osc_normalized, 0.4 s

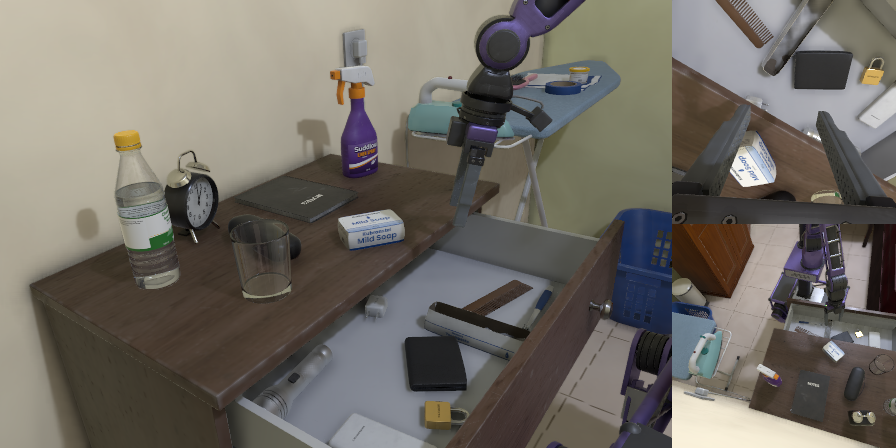R 263 -413 936, 12 -16 -98, 80 61 0, 66. Camera 929 12 1271, -63 -66 -41, -70 71 -6

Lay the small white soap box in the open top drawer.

[0.142, -0.521, -0.002, -0.098, -0.106, 0.384, -1.00]
